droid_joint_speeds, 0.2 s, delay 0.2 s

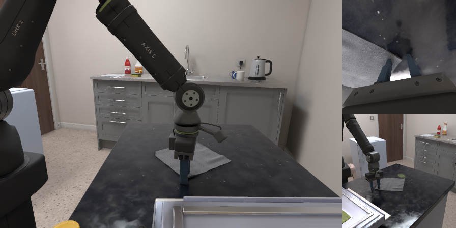R joints -19 42 96 0 42 16, 497 165 14, 0 0 -100, 5 -100 0, 40. Camera 578 -343 329, -23 94 -27, 97 24 2

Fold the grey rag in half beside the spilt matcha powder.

[0.00, 0.00, 0.00, 0.00, 0.00, 0.00, 1.00]
